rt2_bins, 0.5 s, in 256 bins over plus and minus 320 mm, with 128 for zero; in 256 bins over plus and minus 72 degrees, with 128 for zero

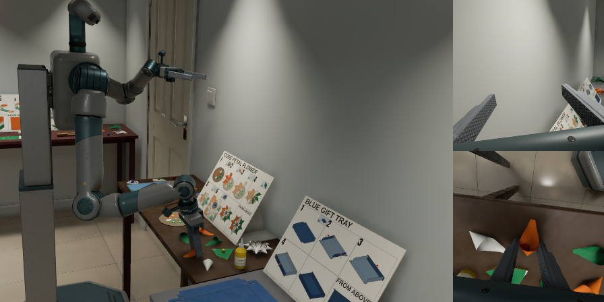R 401 -508 17, 22 1 -97, -3 100 0, 35. L 585 58 593, 66 -75 -7, -75 -66 3, 128. Camera -122 -1799 758, 42 87 -25, 91 -41 7

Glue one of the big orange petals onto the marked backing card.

0 129 132 138 128 128 129 193 128 128 128 128 128 128 0
